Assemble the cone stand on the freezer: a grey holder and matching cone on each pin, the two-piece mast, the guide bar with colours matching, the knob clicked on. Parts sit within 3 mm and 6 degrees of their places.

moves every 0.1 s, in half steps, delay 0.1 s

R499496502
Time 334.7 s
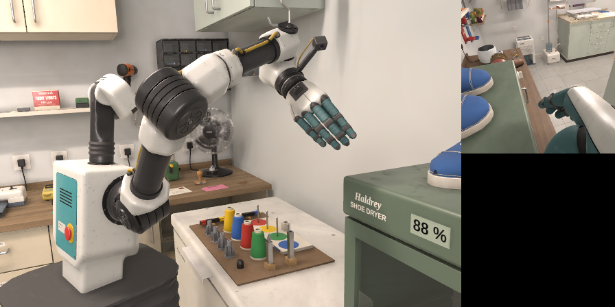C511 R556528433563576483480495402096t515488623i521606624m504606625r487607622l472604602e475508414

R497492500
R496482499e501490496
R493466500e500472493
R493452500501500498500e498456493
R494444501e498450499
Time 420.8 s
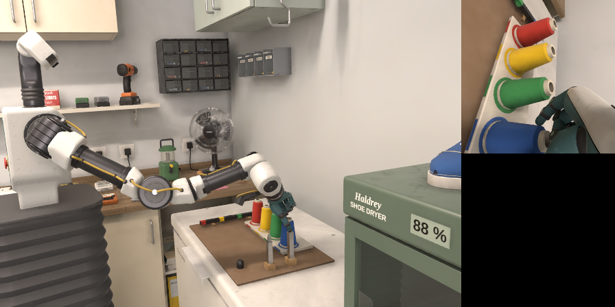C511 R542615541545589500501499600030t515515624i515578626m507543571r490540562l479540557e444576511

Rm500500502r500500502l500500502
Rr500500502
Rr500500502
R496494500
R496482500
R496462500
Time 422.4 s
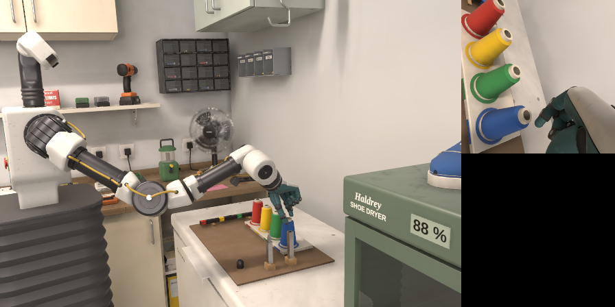C511 R541605530528596493546493589025t515519624i515574625m506543574r490540566l479539559e442578504

R498494475507534512500t500503500i500497500
R498492475507534512500t501510499i501491499m500500498r500500498l500501499
R497492474507534512500t500503500i500498500m500500501r500501500l500501500
R497492474508534511500t500509499i500492499m500500499r500500499l500500499
R497492472508534511500t499497501i499503501m500500501r500500501l500500501
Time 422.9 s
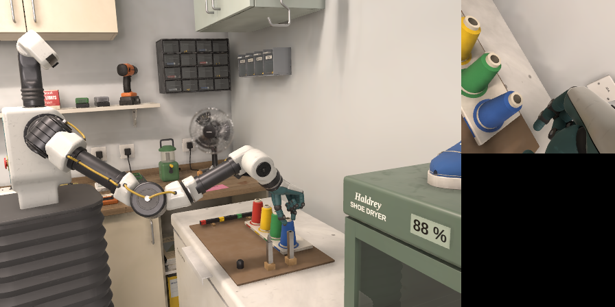C511 R541605523515599494571494570016t516525624i516569625m506543574r490540565l479540559e441579502

R497492472507534512500
R497494474507534512500i500504501l500500501
R497494474507534512500t500498500i500501500
R498494477507530510500
R497494483504522506500
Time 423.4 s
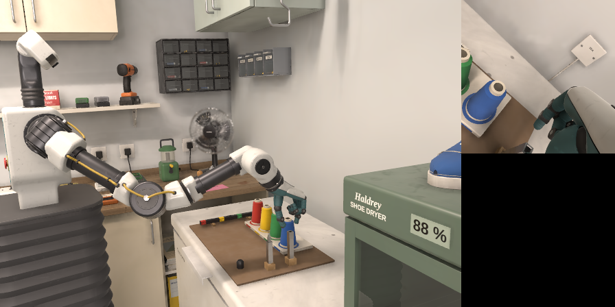C511 R541604516503600498589498545019t515523624i515571626m506543574r490540566l479539560e442578500

R496494489503514504500
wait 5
R497496501
hold
hold
R497508501t500501500i499499500
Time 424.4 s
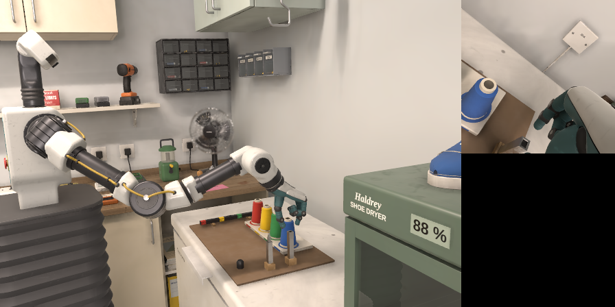C511 R541604515500600500593500537019t515523624i515571626m506543574r490540566l479539560e442577500

R495520502
R495528502t500505499i500495499l500500499
R496528500t500504500i500496500l501500500
R497524501i501496499
R497520501t500502500i500497500
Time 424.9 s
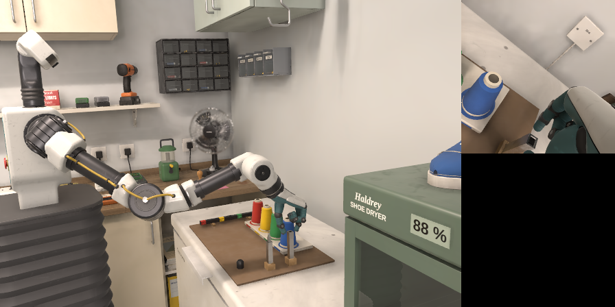C511 R541610515500600500593500537014t515526624i515567625m506543574r490540566l479539559e441579500

R497510501t500504500i500496500
R496502500
Rt500504500i500496500
Rt500503500i500496500
Rt500503500i500496500
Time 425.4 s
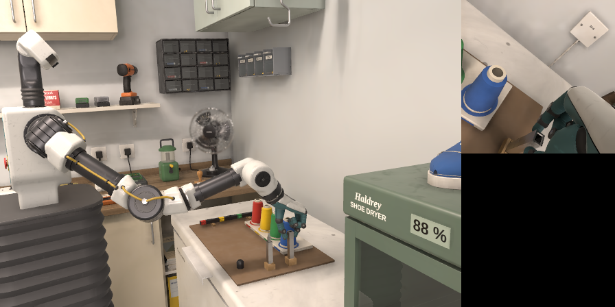C511 R540613515500600500593500537007t515531624i515563625m506543574r490540566l479539559e440580500

Rt500503500i501495500
Rt500501500i500499500
Rt501505498i501494498m500500499r500500499l500500499
Rt501511497i502489496m500500497r500500497l500500497
Rt501514496i502487495
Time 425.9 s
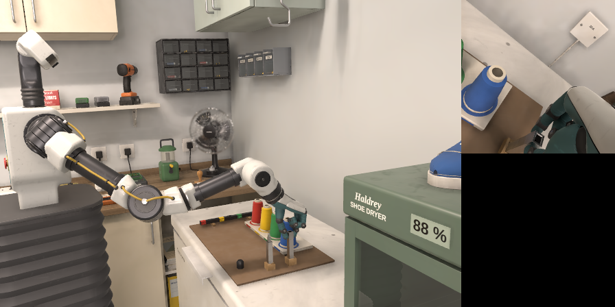C511 R540613515500600500593500537004t515533624i516559625m506543573r490540565l479539559e440580500

Rm500500497r500500497
R496484503t501514496i502487496m500500497r500500497l500500498
R497462501m500500497l500500498
R497432501m500500497r500500497l501501498
R496406505500500500500i502486495m500500497r500500497l501501498
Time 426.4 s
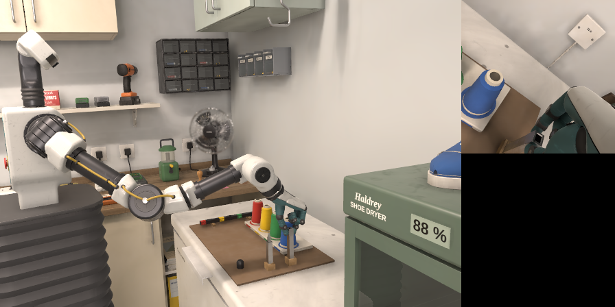C511 R541609515500600500593500537002t515534624i516559626m507544569r490540561l479539555e440579500

R498396519
R499398539m500500497r500501497l500500498
R503420565
R503444588
R503468601m500501498r499501499l500501499
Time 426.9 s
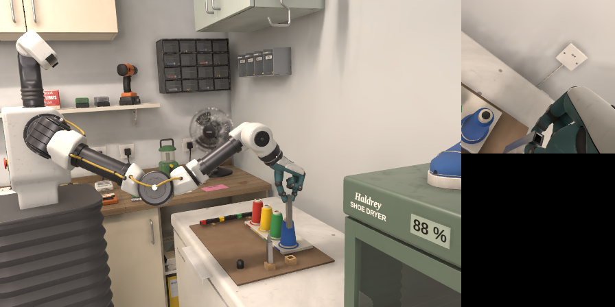C511 R541586524500600500593500537002t515534624i516559626m507544565r491541557l479540552e446571507

R505482608
R505490608
R505492606r500502499l500501499
R504496605
R505504608
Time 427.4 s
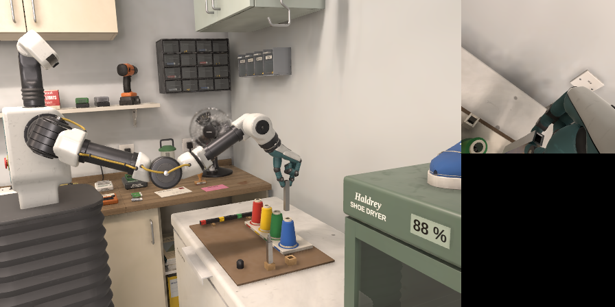C511 R543583552500600500593500537003t515534624i516559626m507545563r490542556l478542551e448565529

R503526597
R502554576
R498570546
R497560521
R498538504
